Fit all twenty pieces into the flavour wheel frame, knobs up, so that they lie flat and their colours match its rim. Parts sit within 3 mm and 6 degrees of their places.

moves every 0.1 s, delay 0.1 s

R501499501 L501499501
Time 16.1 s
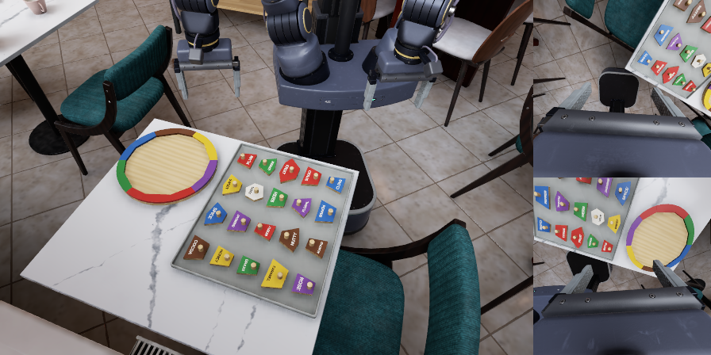C551 R467631418500600500400500493110e485552492 L572634410500600500400500493110e616554472

B504500506
B515499521
B526499538
B533499547
B531499544
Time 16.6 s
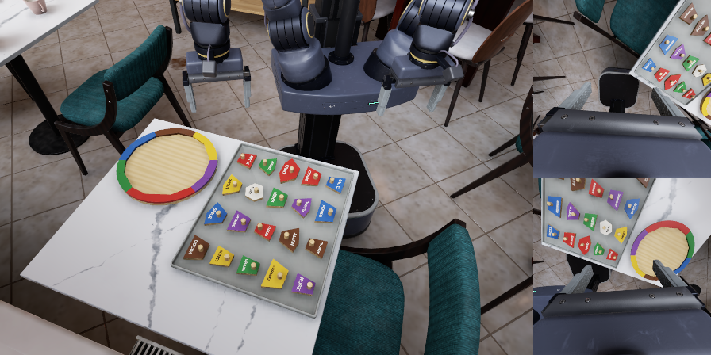C551 R478632400500600500401500484110e489552475 L583634402500600500401500484110e621554468

B523499532
hold
hold
hold
hold
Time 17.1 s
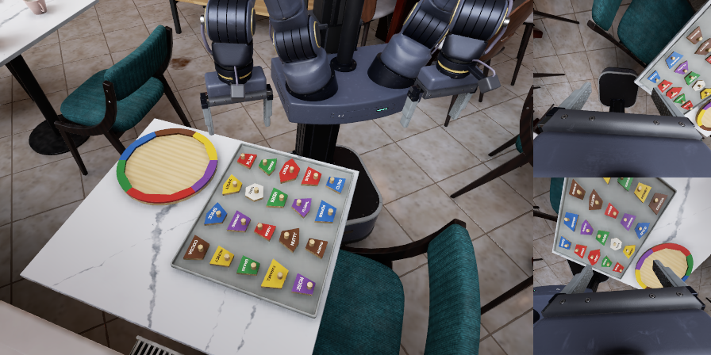C551 R485631390500600500402500478110e492552466 L590633398500600500402500479110e624554466

hold
hold
hold
R501502500500500500460 L503499503
R502508497499501500460 L507500504
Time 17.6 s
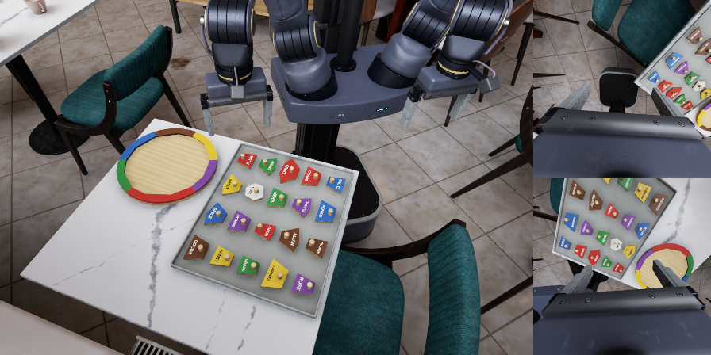C551 R485632389500600500402500478110e492552465 L590634398500600500402500478110e624554465

R504520493499503500460 L515500506
R507530489500504500460 L522499509
R508539486500505500460 L528499512
R508542484500506500460 L531500514
R509544484500506500468 L532499514
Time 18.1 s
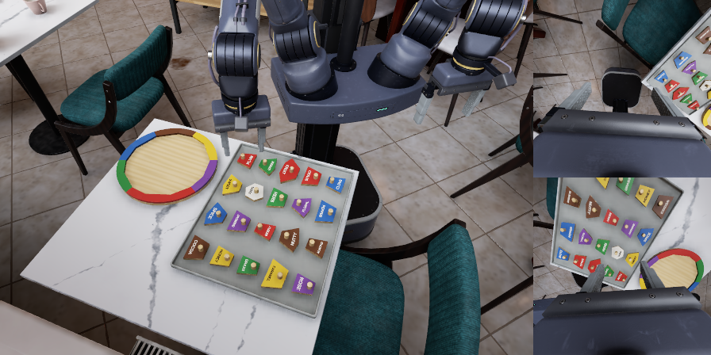C551 R488649383500600500401500486050e491556453 L602634402500600500402500479110e631552471

R509544483499505500500 L532499513
R509544483499505501500 L532499514
R508543483499506501500 L532500514
R508542484500506500500 L531499514
R508542484500506500500 L531500514
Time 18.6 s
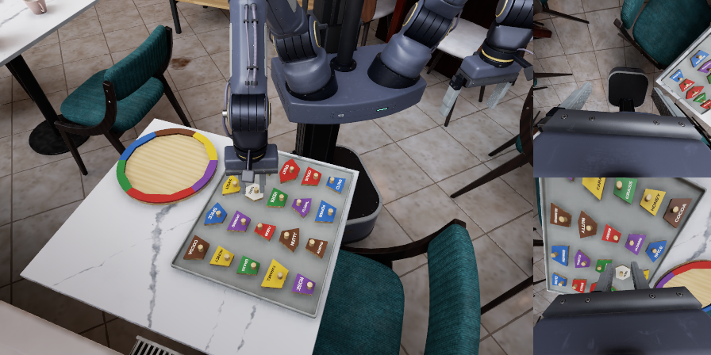C551 R492672373500600501400500496032e491565435 L618634408500600500402500479110e638550480

R507537485499505500500 L528500513
R506532488499504500500 L525499511
R504523492499503500500 L520499509
R503515495 L515499507
R502508497 L509500505
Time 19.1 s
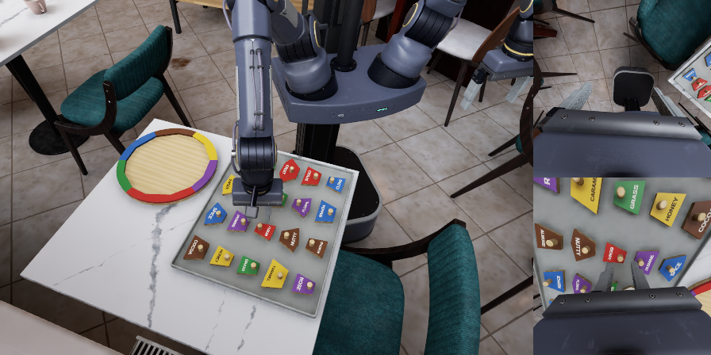C551 R495688367500600500400500503032e493574424 L630634413500600500402500478110e642550487

L504500503
hold
R500499501
L500499501
R500499501500501500500
hold
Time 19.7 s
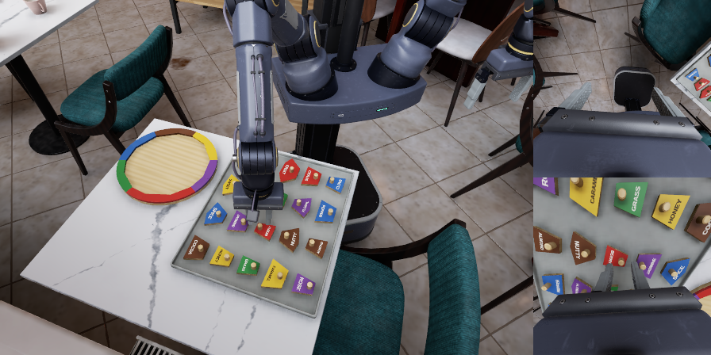C551 R495689367500600500400500503032e493575423 L631634414500600500402500478110e643550487

hold
hold
hold
R501499501
R501498502 L501499502
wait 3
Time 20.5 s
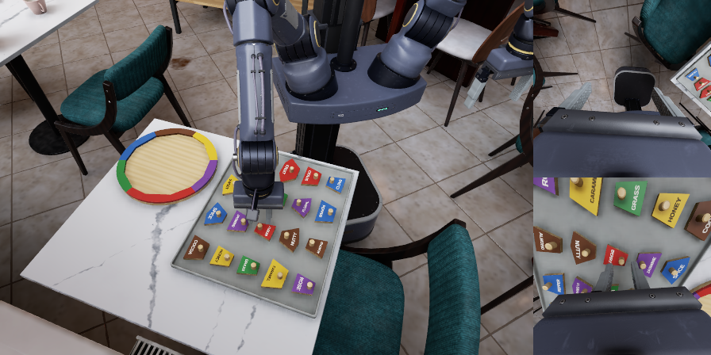C551 R495688367500600500400500504032e493575424 L631634414500600500402500478110e643550487

R501506500
R501512499
R500514499
R500512500
R500507501
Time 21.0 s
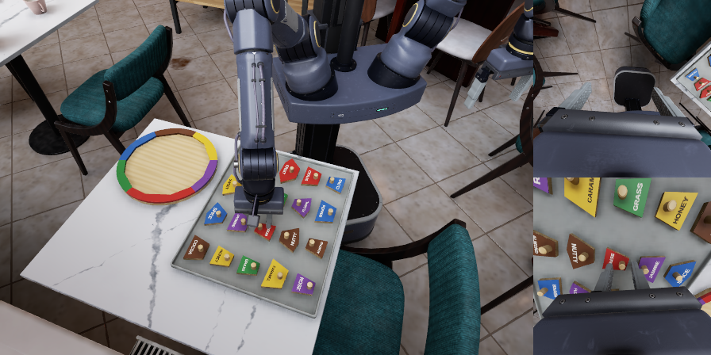C551 R495694367500600500400500504032e493578421 L631634414500600500402500478110e643550487

R500503501500500500475
R500502501
hold
hold
hold
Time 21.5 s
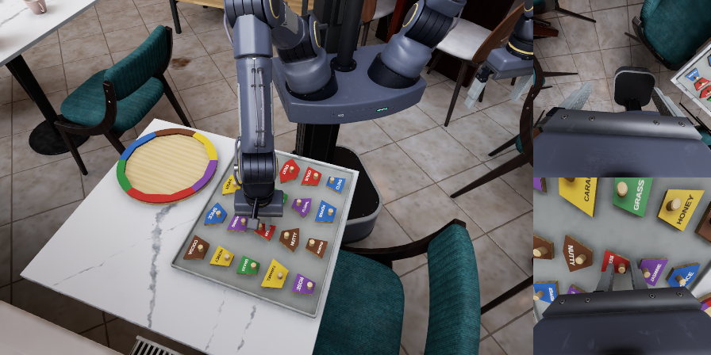C551 R495695367500600500400500504014e493579420 L631634414500600500402500478110e643550487

hold
hold
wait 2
R501492501
R500484501
R495476504500503500500
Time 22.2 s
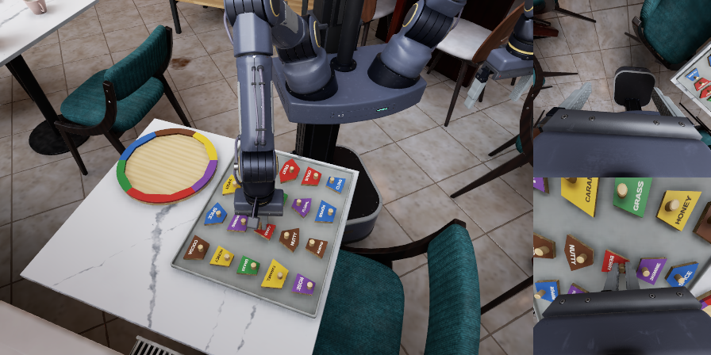C551 R495693367500600500400500504011e493578420 L631634414500600500402500478110e643550487

R487473507500508500500
R472479514500517500500
R458488521500525500500
R449495525500531500500
R445498526500534500500
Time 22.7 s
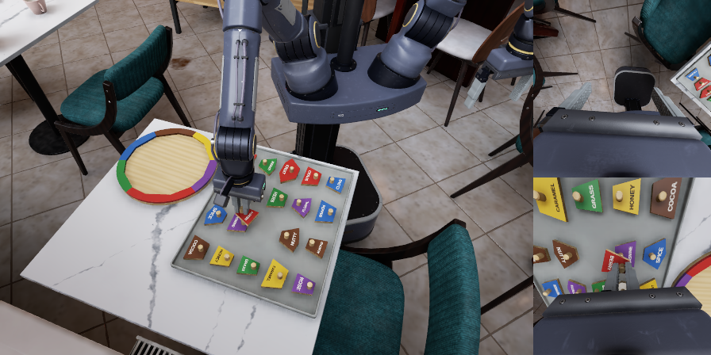C551 R479683375500600500407500537011e488570431 L631634414500600500402500478110e643550487

R443499527500535500500
R443499527500534500500
R443499527500534500500
R444500527500534500500
R443499528500535501500
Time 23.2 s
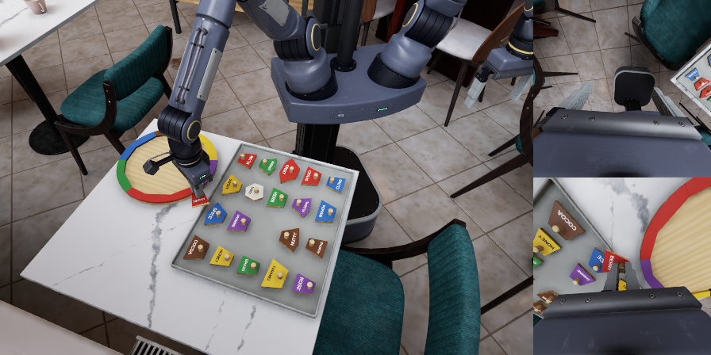C551 R449684389500600500447500585011e480571436 L631634414500600500402500478110e643550487

R443499528500535501500
R447499525500532500500
R451500524500530500500e481513504
R459501521499525501500
R468503517499520501500
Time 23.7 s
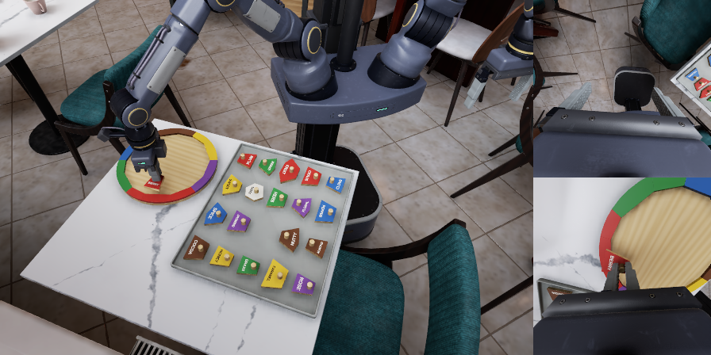C551 R424684401500600500498500600011e473575438 L631634414500600500402500478110e643550487

R480508510500513500500
R489513506500507500500
R495513503500503501500
R499510502
hold
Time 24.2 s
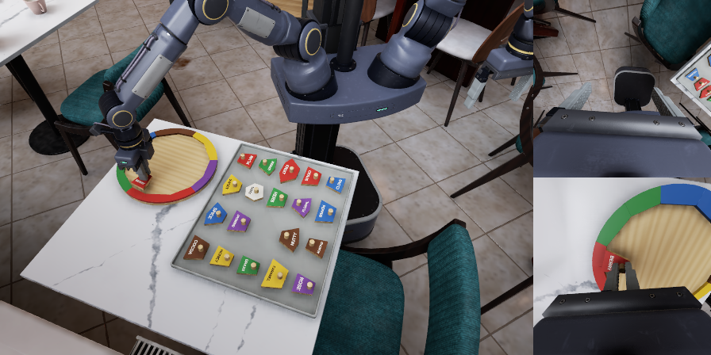C551 R415690405500600500516500599011e468582437 L631634414500600500402500478110e643550487

R501501501
hold
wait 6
R501499500
R501500500
R501503501
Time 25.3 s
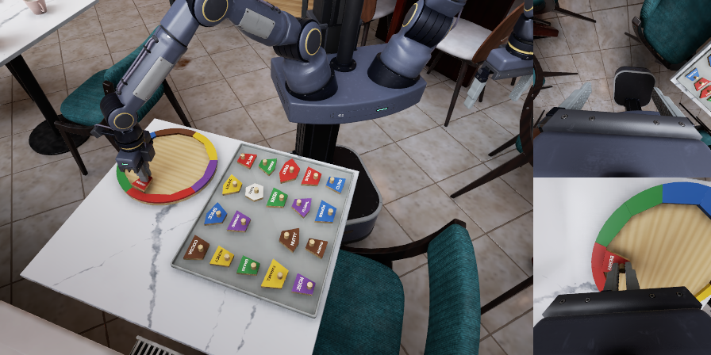C551 R416691404499600500515500599011e468582436 L631634414500600500402500478110e643550487

R500504501
R500505500
R500503499
R501502500
hold
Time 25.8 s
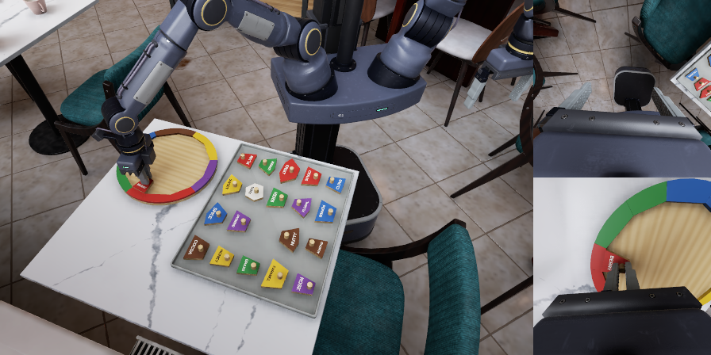C551 R415693404499600500515500599011e467584436 L631634414500600500402500478110e643550487

hold
hold
hold
R500499500500500499513
hold
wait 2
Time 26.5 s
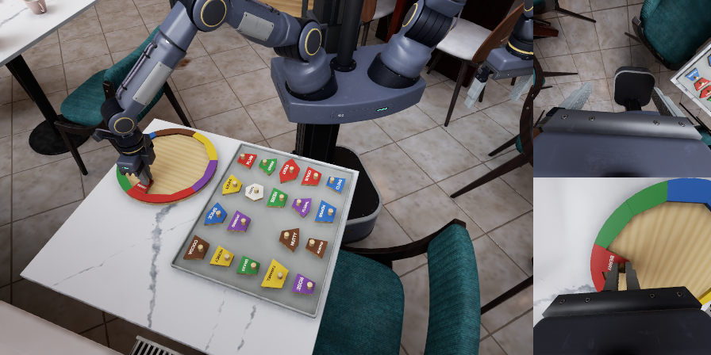C551 R415693404500600500515500599024e467584435 L631634414500600500402500478110e643550487

R501499502
R501499502
hold
hold
R501491501
R502484501
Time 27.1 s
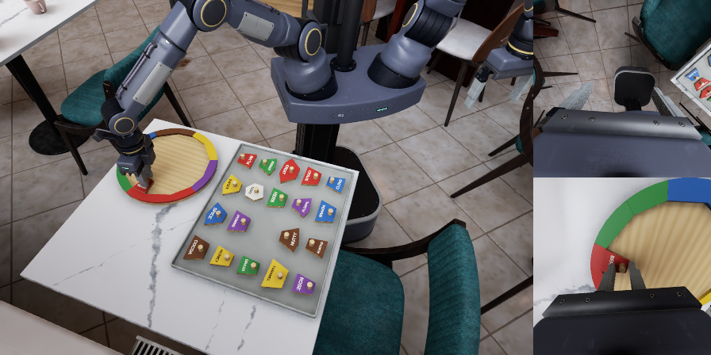C551 R415693404500600500515500599024e467584436 L631634414500600500402500478110e643550487

R509482501
R518485502500500500508
R533490503
R545496503
R553499503
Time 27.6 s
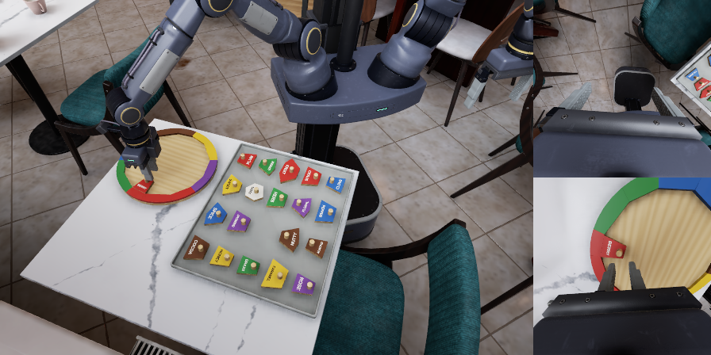C551 R425686405500600500515500599024e474574438 L631634414500600500402500478110e643550487

R556499504
R556499505
R556499504
R555499503
R555499503500500500500
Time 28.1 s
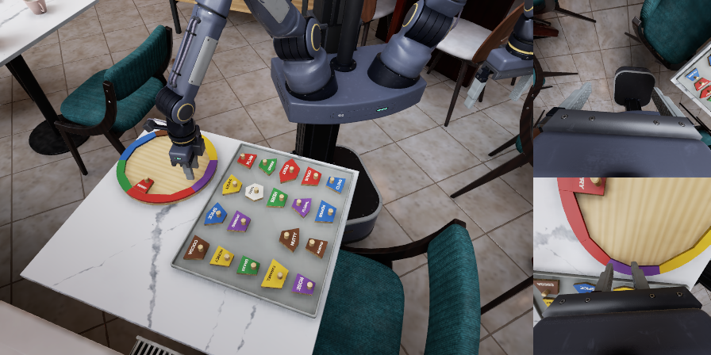C551 R454686406500600500515500599032e486564441 L631634414500600500402500478110e643550487

R556499504
R554499504
R556499504
R555499504
R555499504
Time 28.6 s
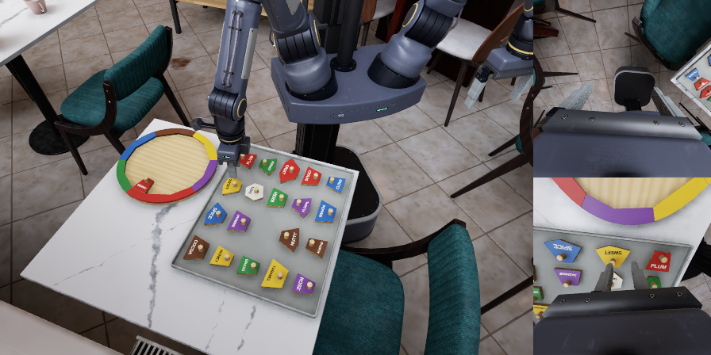C551 R483686407500600500515500599032e498558442 L631634414500600500402500478110e643550487

R556500504
R556500504
R555499503
R554499504
R552499504e529499497
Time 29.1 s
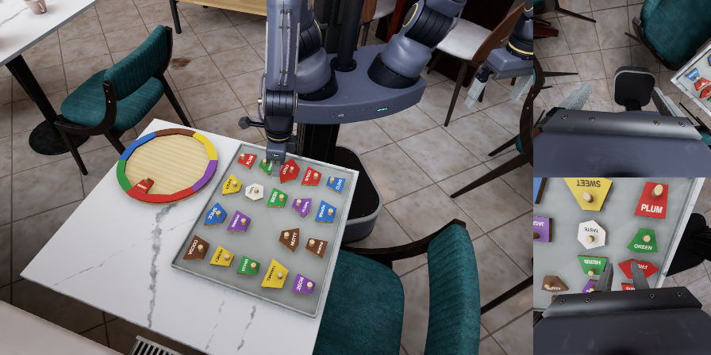C551 R512686408500600500515500599032e515556440 L631634414500600500402500478110e643550487

R547500503e526500498
R540501503e524501498
R529503502
R518504501
R509504501
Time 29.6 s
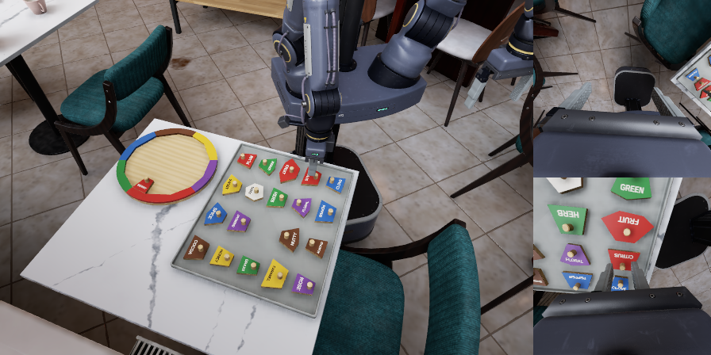C551 R532687409500600500515500599032e525556439 L632634414500600500402500478110e643550487

R504503501
hold
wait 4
R499500501
hold
hold
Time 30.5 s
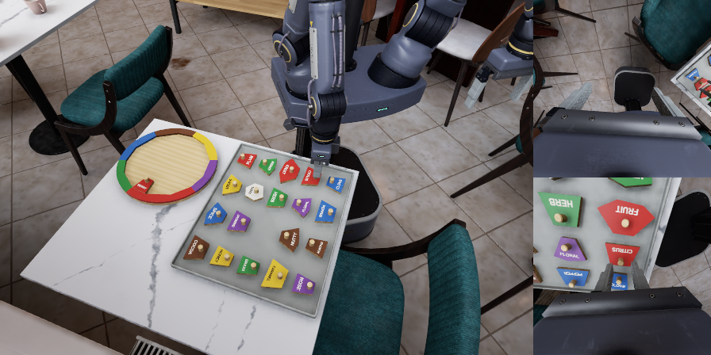C551 R535689409500600500515500599032e527557438 L632634414500600500402500478110e643550487

hold
R499506500
R499512499
R499513499
R500511500
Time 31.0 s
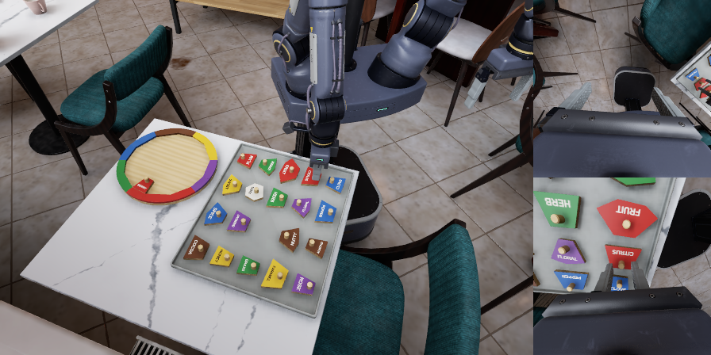C551 R534693408500600500515500599032e528560434 L632634414500600500402500478110e643550487

R500507501
R500504500500500500476
R500502500
hold
R499500501
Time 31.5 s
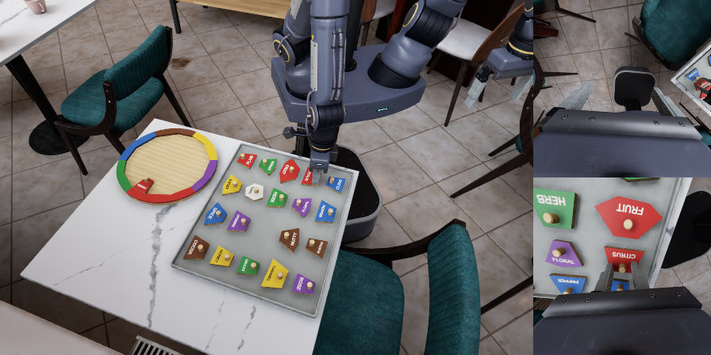C551 R535695408500600500515500599025e529562431 L632634414500600500402500478110e643550487

hold
hold
hold
R500492501499500500496
R499484501
R494477501500497500500
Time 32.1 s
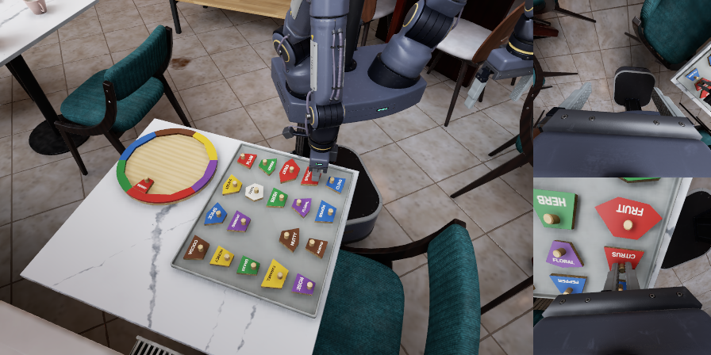C551 R534693408500600499515501599011e528560434 L632634414500600500402500478110e643550487

R487475500500493500500
R471479498500486500500
R456488498500479500500
R446495497500473500500
R443499496500471501500
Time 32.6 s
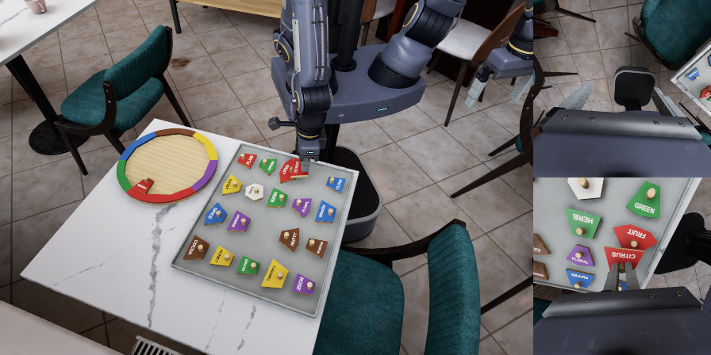C551 R520684408501600500491501600011e511555443 L632634414500600500402500478110e643550487

R441500496500471501500
R440499497500470501500
R440499497500469500500
R440499497500470500500
R441499497500470501500
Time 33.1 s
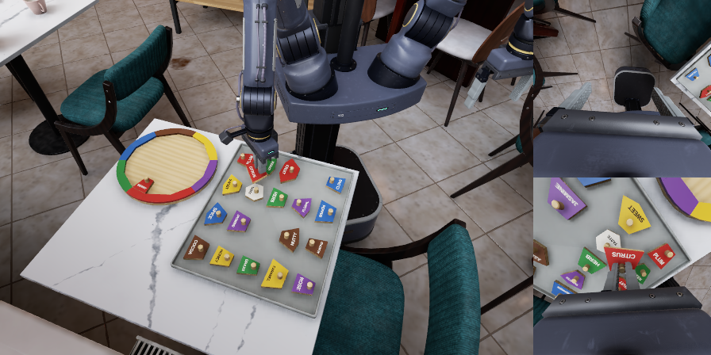C551 R492684406500600500445500583011e496557445 L631634414500600500402500478110e643550487

R440499497500469501500
R441500497500470501500
R440500497500470500500
R440499497500469500500
R441499497499469500500
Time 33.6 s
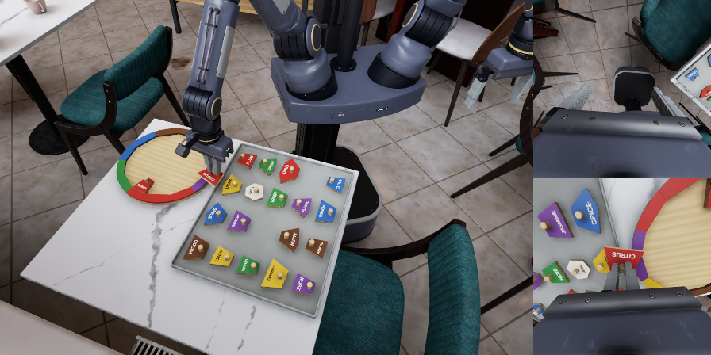C551 R457684404501600500408500538011e480565446 L631634414500600500402500478110e643550487

R444499497499471501500
R448500497499473501500
R457501498500478501500
R466503499500483500500
R479507499500489500500
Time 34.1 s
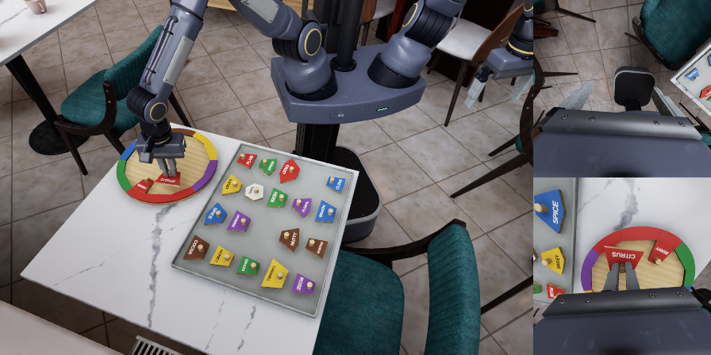C551 R432684403500600500400500495011e470572446 L631634414500600500402500478110e643550487

R488512500500493501500
R495512500
R499509501
R501505501
hold
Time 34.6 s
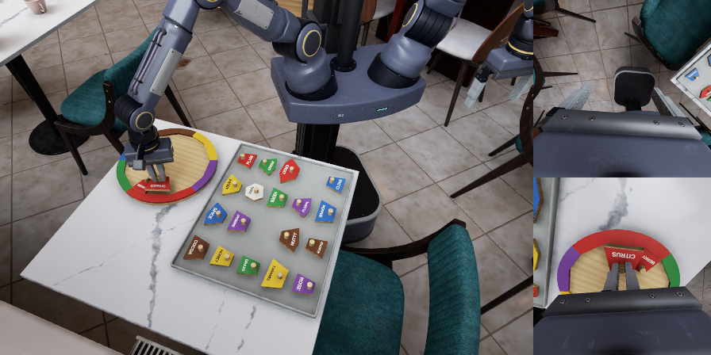C551 R426690402500600500401500484011e465578444 L631634414500600500402500478110e643550487

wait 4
R501498501
hold
hold
hold
R501499501
R501500501
R501502500499499500500
R501504500
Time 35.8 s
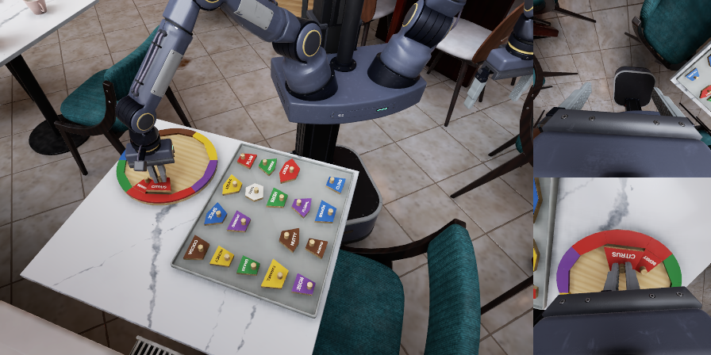C551 R426690402500600500401500484011e466578444 L631634414500600500402500478110e643550487

R500505501500500500500
R499504500
R498503499
R499502499
R500501500
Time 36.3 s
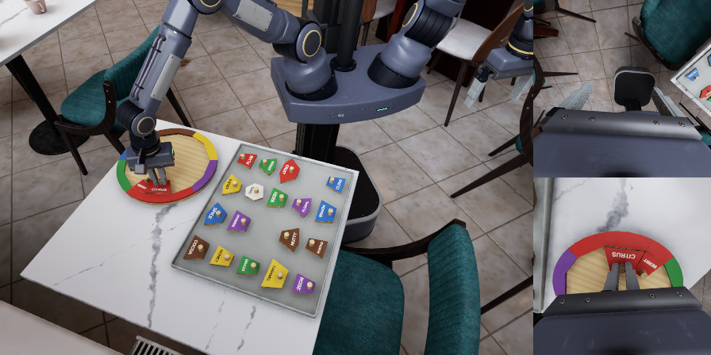C551 R425693402500600500401500483011e464580443 L631634414500600500402500478110e643550487

hold
hold
hold
R501499500500500500513
hold
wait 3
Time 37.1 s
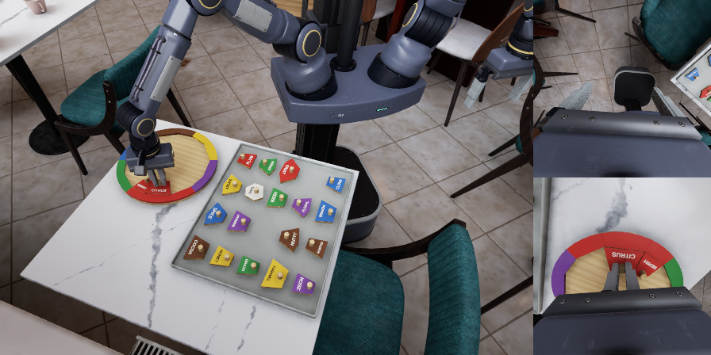C551 R425693401500600500401500483024e464580443 L631634414500600500402500478110e643550487

hold
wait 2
R501491502
R502483502500501500500
R507481504500503500500
R514485508500506500508
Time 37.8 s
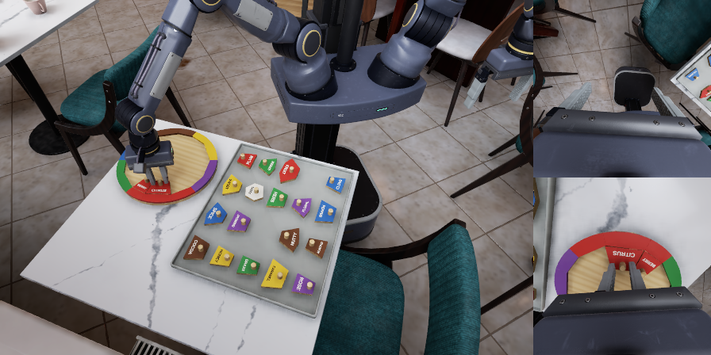C551 R426689402500600500401500484024e466577444 L631634414500600500402500478110e643550487

R525491514500510500500
R535496518500514500500
R542499520500516500500
R543499521500517500500
R543499522500517500500
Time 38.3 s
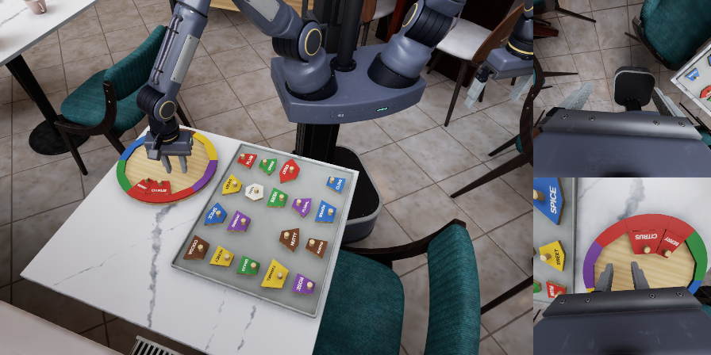C551 R442686409500600500400500507032e475566449 L631634414500600500402500478110e643550487

R542499522500517499500
R543499522500518499500
R542499521500517500500
R543499521500517500500
R542499521500517500500
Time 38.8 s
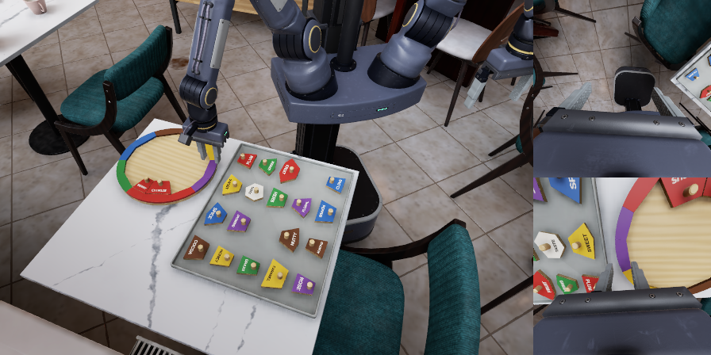C551 R462686419500600500406500535032e483560453 L631634414500600500402500478110e643550487

R536500519500515500500
R530501516500512499500
R522502512500509499500
R515504508500506500500
R509504504500503500500
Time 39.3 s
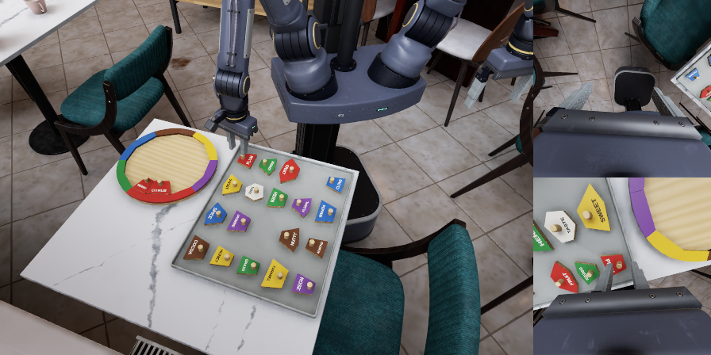C551 R481687428500600499418500558032e490556455 L631634414500600500402500478110e643550487

R504503502
R501501501
hold
R500500501
hold
hold
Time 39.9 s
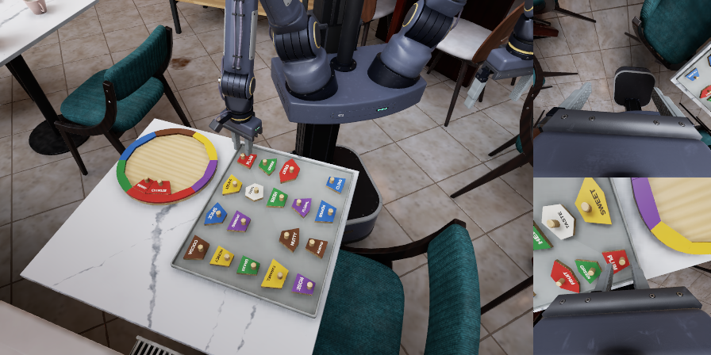C551 R482689428500600500419500559032e490556454 L631634414500600500402500478110e643550487

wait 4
R499500501
hold
hold
hold
R500505500
R500511499e493508487
